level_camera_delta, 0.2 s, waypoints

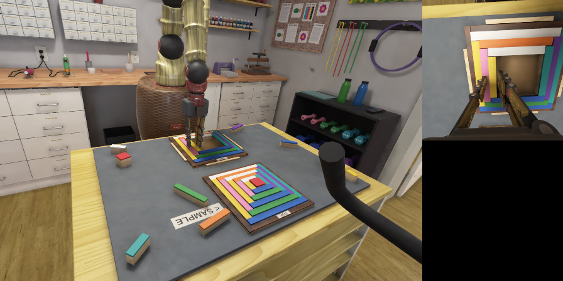R -37 409 819, 1 100 0, 87 0 49, 28. Base. Camera 1322, 4 44 90, 100 -9 0

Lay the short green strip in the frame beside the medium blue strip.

R500498501500500500537 B500500500
